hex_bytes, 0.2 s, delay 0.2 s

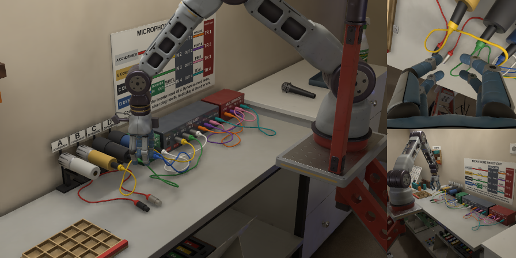R -157 716 1383, 0 100 0, 13 0 99, 31, tips 19 -24 146, 18 24 147, -18 24 147, -18 -24 147. Base. Camera 866, 0 41 91, 100 0 0

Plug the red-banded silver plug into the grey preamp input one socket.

7CB8178EE80A7F8A57C08800800800800800800800800800800800800800800800
